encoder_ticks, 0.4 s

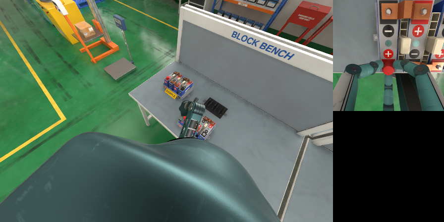R joints -11 7 116 23 -89 149, 438 116 127, 1 0 -100, -65 -76 0, 24, tips 0 -21 153, 17 10 153, -17 10 153. Torso joints 764. Base. Camera 85 36 822, 41 27 -87, 55 -84 0
1919,2132,3363,2315,1032,3738,24,0,-21,153,17,10,153,-17,10,153,764,0,0,2048

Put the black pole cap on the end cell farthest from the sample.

1923,2139,3383,2317,1005,3746,37,0,-29,153,25,14,153,-25,14,153,764,0,0,2048
